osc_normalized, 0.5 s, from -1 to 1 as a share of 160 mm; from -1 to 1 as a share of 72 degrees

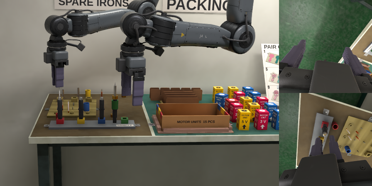R 548 -109 165, 1 0 -100, 21 -98 0, 21. L 383 254 205, 0 0 -100, 0 -100 0, 94. Base. Camera 736 1310 528, -32 -91 -27, -94 33 3

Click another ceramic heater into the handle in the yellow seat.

[-0.077, -0.420, -0.272, -0.003, 0.002, 0.004, 0.56, 0.000, 0.000, 0.000, 0.000, 0.000, 0.000, -1.00, 0.000, 0.000, 0.000]
